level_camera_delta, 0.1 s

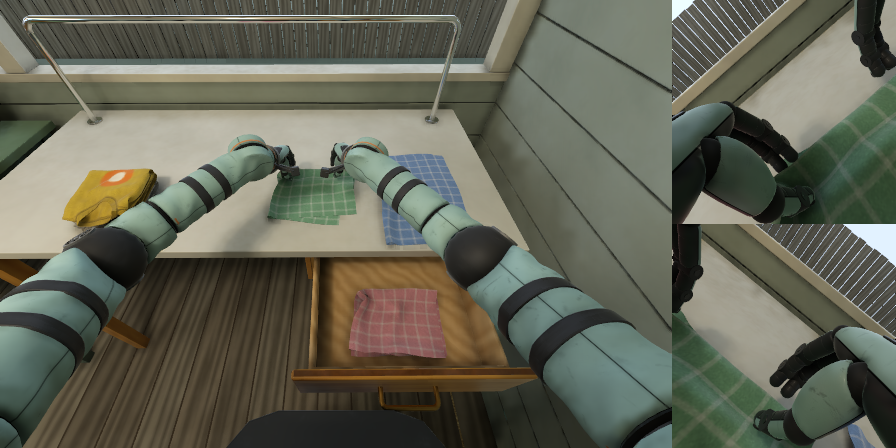R -2 480 592, -24 93 27, -10 -30 95, 23, tips 12 22 105, 18 57 105, 3 57 105. L -122 481 579, 18 96 23, -4 23 -97, 23, tips 13 -21 104, 18 -57 105, 4 -57 105. Base. Head 0 43. Camera 1363, 0 77 64, 100 0 0

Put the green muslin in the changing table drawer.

R500486495499500500507t500496500i500504500m500504500 L500487495500500500508t500504500i500496500m500496500 B500500500 E499500
